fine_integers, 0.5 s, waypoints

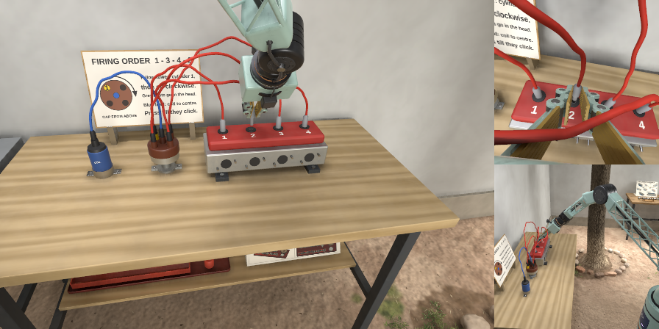R 934 -681 197, 69 -3 -72, 0 -100 4, 16. Base. Camera 149 -496 569, 80 -17 -58, -19 -98 3
93434,-68059,19677,28816,194,11635,1567,0,0,0

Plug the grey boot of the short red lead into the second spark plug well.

93521,-67999,18180,28887,132,11735,10,-4,0,0
